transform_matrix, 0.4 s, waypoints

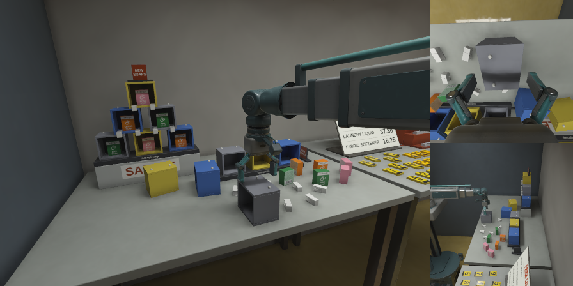R 585 143 123, 1 0 -100, -1 100 0, 96. Base. Camera 77 427 400, 92 -28 -27, -30 -95 -4
matrix: -1.000 -0.008 0.005 0.585 -0.008 1.000 -0.004 0.143 -0.005 -0.004 -1.000 0.123; gripper: 0.096
base: 0.000 0.000 0.000

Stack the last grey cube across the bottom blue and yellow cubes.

matrix: -1.000 -0.017 -0.004 0.585 -0.017 1.000 0.005 0.142 0.004 0.005 -1.000 0.082
